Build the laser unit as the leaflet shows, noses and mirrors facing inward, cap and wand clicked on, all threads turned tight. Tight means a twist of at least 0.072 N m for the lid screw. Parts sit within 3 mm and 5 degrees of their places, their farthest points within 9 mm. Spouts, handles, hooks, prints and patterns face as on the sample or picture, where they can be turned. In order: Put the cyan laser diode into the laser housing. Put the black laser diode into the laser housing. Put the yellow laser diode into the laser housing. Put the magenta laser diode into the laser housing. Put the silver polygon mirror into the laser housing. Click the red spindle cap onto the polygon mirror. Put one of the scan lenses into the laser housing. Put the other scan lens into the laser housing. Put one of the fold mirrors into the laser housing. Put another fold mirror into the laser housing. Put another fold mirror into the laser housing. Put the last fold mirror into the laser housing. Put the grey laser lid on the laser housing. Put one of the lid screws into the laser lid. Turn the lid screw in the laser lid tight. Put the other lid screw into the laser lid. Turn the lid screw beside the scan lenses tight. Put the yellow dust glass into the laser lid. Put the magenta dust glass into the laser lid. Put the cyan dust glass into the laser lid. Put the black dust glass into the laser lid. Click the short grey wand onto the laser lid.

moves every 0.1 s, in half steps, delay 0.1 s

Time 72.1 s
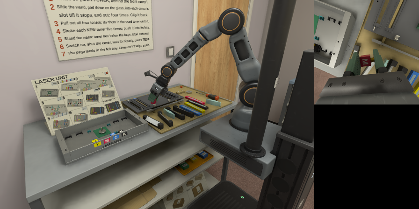C525 R485599479453586520539501592034e571504445

hold
hold
hold
R490502488500496500500 B500500500
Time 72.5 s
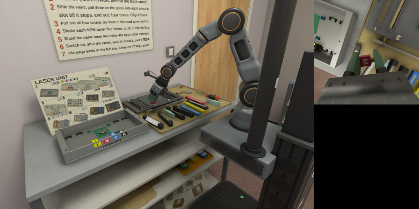C525 R485599477452586520539500592034e571504444

R478504476500488500500
R459508457500478500500
R445512439500472500500
R435514427500466500500
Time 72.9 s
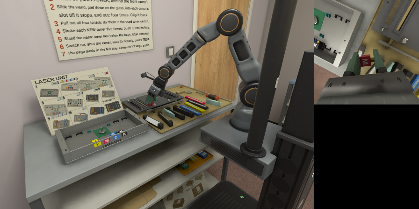C525 R479600470450586514527500596034e566506444

R431514421500464500500
R431514419500462500500
R431514421500462502500
R429514421500462502500
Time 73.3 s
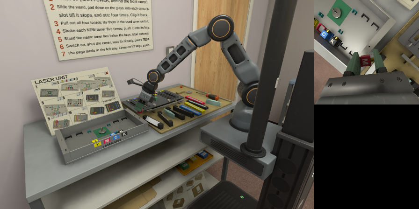C525 R464603453449586501501500600034e555512441

R429514419498462500500
R431514419498464500500
R431514421500464502500
R431514421500462502500
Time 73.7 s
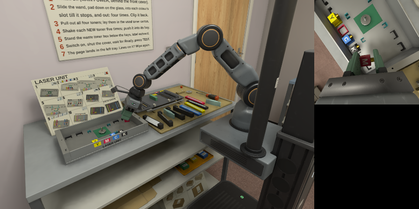C525 R448607436451586486473500596034e544521437

R431516423500462500500
R437520427500466500500
R445524437498470502500
R461526455498478502500
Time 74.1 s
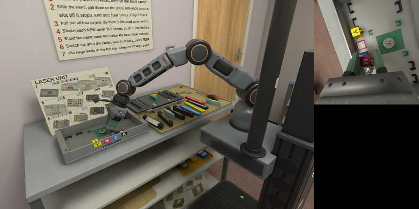C525 R434611419456586474449500586034e533536433

R476526474500488502500
R490516490
R498508498500498500500
hold
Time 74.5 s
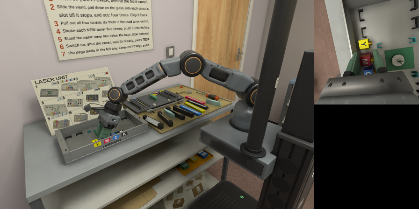C525 R430615414457585470442499581034e530542432

hold
hold
R500504502
R498510502
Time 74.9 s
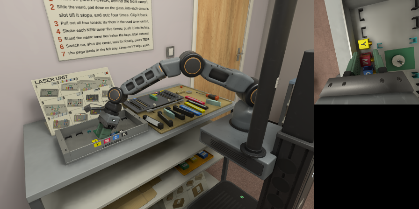C525 R430616414458586470441499581034e529542432

R498516500
R500518500
R502514500
R500512502
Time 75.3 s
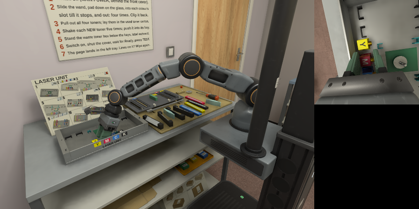C525 R430619414458586470441500581034e529544432

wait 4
R500500500500500500510
R500500500500500500504
hold
hold
hold
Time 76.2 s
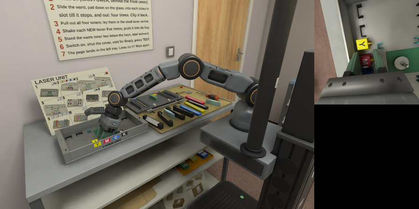C525 R429620414458586470441500581037e528544432

hold
hold
R500484500
R502466502
R506442506
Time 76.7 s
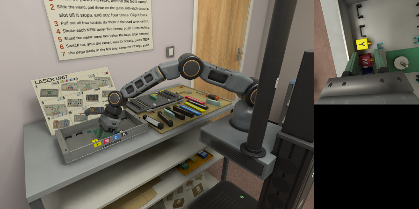C525 R429618414458586470441500581038e529542432

R512432516500502500511
R527442538500504498500
R545466557500504496500
R557486575500504496500
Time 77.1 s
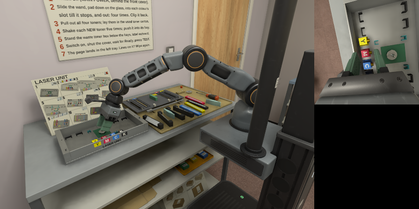C525 R434605420458586471443500582038e535532435

R565496583502506498500
R567500587502506498500
R569500587500506496500
R569502587500508496500
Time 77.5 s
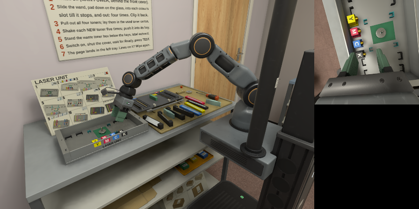C525 R448604438458587473446500584049e544521443

R567502587502508496500
R567500587502506496500
R567500589502506496500
R567502587502506496500
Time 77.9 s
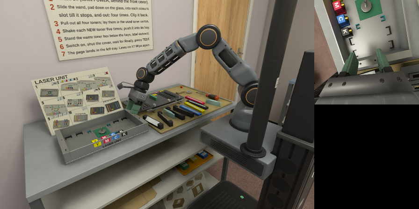C525 R463604457459588476451501587049e553515449

R567502587500508496500
R567500587500508496500
R567500587502506498500
R567500587502506498500
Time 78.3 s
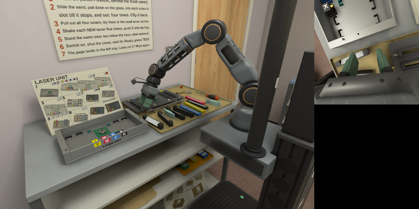C525 R478604477459589478456502590049e560512456

R565502585502508496500
R565502587502508496500
R567500587502506496500
R567500587500506498500
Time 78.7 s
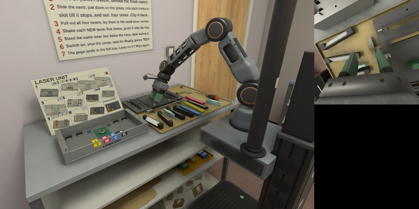C525 R492605496460590481461502592049e567511462

R567500587500508498500
R565502587502508496500
R567502587502508496500
R567500587502508498500
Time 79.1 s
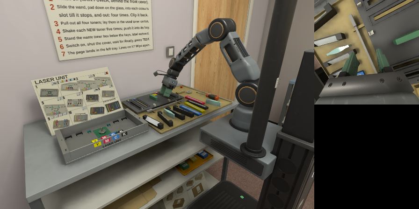C525 R507605515461591484466502594049e572512470

R567500585502506498500
R567502585502506498500
R567502587502508498500
R567500587502508498500
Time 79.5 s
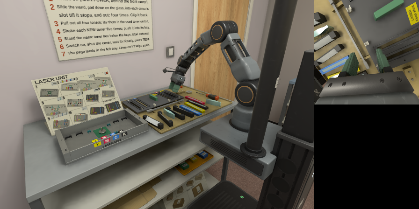C525 R522605534461591487471501596049e577516478

R567500587502508498500
R567502587502508498500
R565502587502508498500
R567500587502506498500
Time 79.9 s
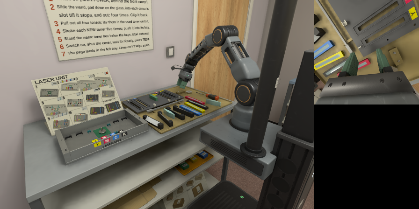C525 R537605553462592490476501597049e582522488

R565502585500506498500
R559512577500508498500
R549526563502506498500
R531538542502504498500
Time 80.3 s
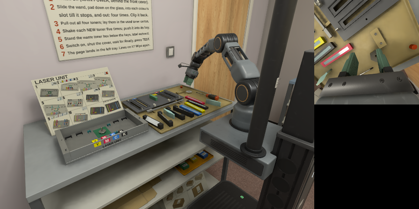C525 R550607570462592492481501598049e587533498

R516542522
R506530508
R502514502
R500504500
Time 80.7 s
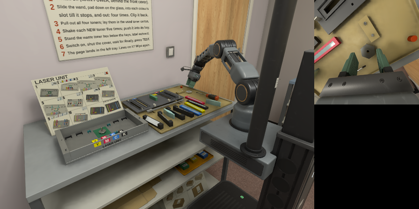C525 R554614575463593493482501598049e587538501

hold
hold
hold
R498506500
R498512500
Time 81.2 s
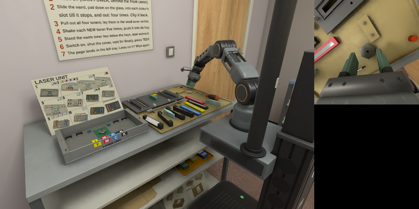C525 R554614575463593493482500598049e587538501

R498522500
R498532500
R500536500
R500532500
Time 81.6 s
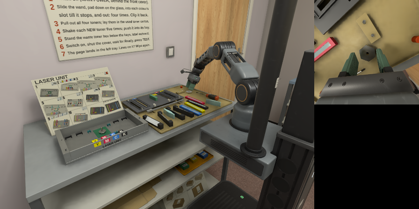C525 R553620575463593493482500598049e587541503

R500524500
R500514500
R500506500
hold
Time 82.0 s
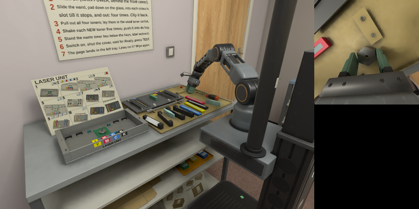C525 R553625575463593493482500598049e587542503

hold
R500500500500500500492
hold
hold
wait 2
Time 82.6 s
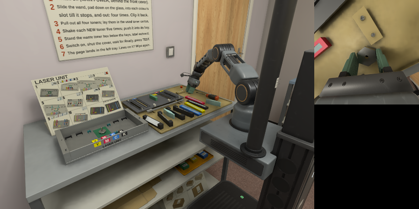C525 R553625575463593493482500598045e587542503

R500498500500500500492
hold
R500500500
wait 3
R500488500
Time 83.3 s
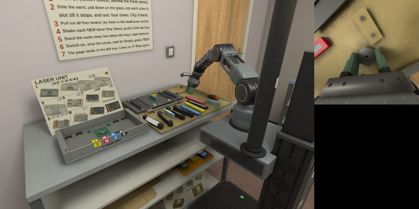C525 R553625575463593493482500598044e587543503

R500474500
R500448500
R498426498
R486420484
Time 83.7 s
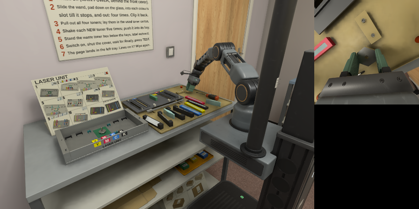C525 R553617575463593493482500598044e587537501

R472434468
R451460447
R433484431
R425496421500502500500
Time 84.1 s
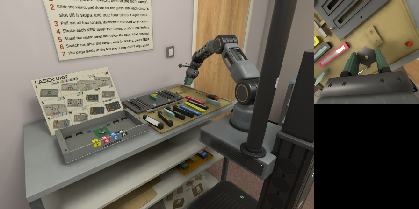C525 R545605566463593493482500598044e583526492

R423498419
R425498419
R425500419
R425500419
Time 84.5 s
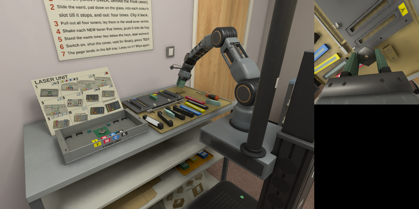C525 R528605548463593494483500599044e577519482

R421498417500502502500
R421498419
R423498419
R425500419498502500500
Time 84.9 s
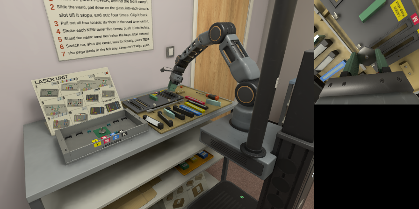C525 R511605530463593494484500599044e571514473

R425498419
R425500419500500500500
R423500419500500500500
R423500419
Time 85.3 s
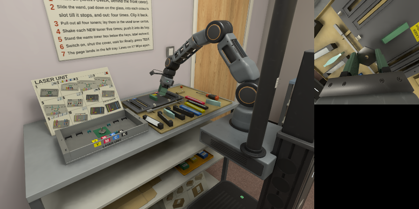C525 R495605512463593495485500599044e565513465

R423498417
R423498417500502500500
R423498419
R423500419
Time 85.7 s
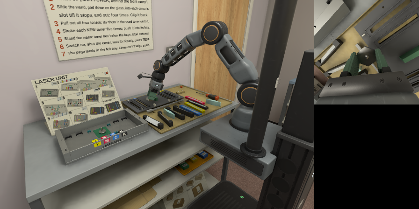C525 R478605494463593495487500599044e557515458

R423500419
R423500419498502502500
R425498419
R425498419
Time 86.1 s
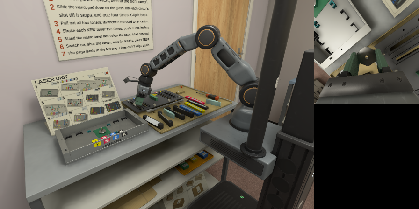C525 R461605476463593495488501599044e548520452

R423500419500500500500
R423500419500502500500
R423500417
R423500417
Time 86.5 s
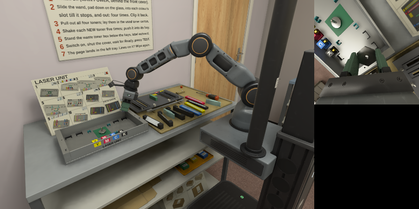C525 R444605458463593495489501599044e538529445

R423500421
R429506427500502502500
R439514435
R457526455
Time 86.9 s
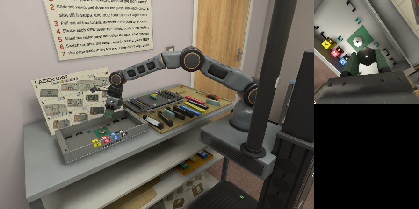C525 R428606441463593496489501599044e528545438

R474536474
R488528490
R498516498500500500500
R500506500
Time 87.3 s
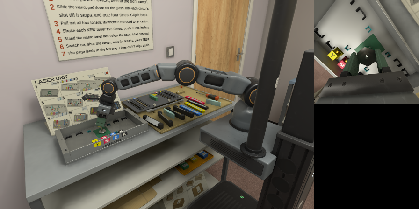C525 R423612436463593495489501599044e525552436

R500502502
hold
hold
hold
